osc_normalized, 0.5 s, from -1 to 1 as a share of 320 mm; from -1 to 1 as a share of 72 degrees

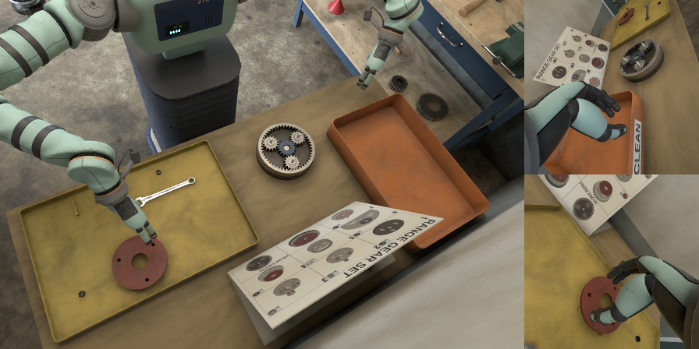R 547 -316 107, 0 1 -100, 99 15 0, 56, tips 12 5 105, 20 74 106, 6 74 105. L 430 386 167, 1 0 -100, -64 77 0, 20, tips 12 -23 104, 20 -55 106, 6 -56 105. Base. Camera 828 -257 890, -32 29 -90, 47 88 12

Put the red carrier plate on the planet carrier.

[0.029, -0.125, -0.051, 0.001, 0.002, -0.104, -0.39, 0.000, 0.000, 0.000, 0.000, 0.000, 0.000, 0.000, 0.000, 0.000, 0.000, 0.002, 0.002, 0.000, 0.000, 0.000, 0.50, 0.000, 0.000, 0.000, 0.000, 0.000, 0.000, 0.000, 0.000, 0.000, 0.000, 0.000, 0.000]
